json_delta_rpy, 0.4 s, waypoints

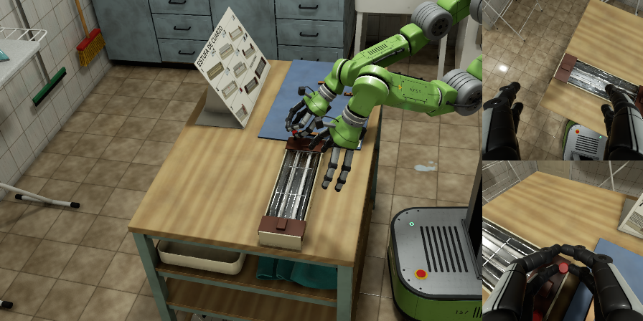R 602 22 98, 69 24 -68, 33 -94 0, 0, tips 18 -9 144, 18 5 143, -18 16 146, -18 -13 146. L 504 400 274, 43 8 -90, 21 -98 1, 126, tips 18 74 147, 18 -74 147, -18 -74 147, -18 74 147. Base. Camera 527 1486 1246, 13 -75 -65, -99 -9 -10

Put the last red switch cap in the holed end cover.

{"right": {"position": {"x": 0.1, "y": 3.1, "z": -11.3}, "rotation": {"roll": -0.3, "pitch": -0.1, "yaw": 0.0}, "grip": 0.04, "thumb": {"thumb_x": 0.0, "thumb_y": -2.2, "thumb_z": 1.2}, "index": {"index_x": 0.0, "index_y": 2.6, "index_z": 1.2}, "middle": {"middle_x": 0.0, "middle_y": -5.9, "middle_z": -2.0}, "ring": {"ring_x": 0.0, "ring_y": 5.3, "ring_z": -1.9}}, "left": {"position": {"x": 0.1, "y": 0.1, "z": -0.1}, "rotation": {"roll": 0.0, "pitch": -0.1, "yaw": 0.0}}, "base": {"forward": 0.0, "left": -0.1, "turn_left": 0.0}}
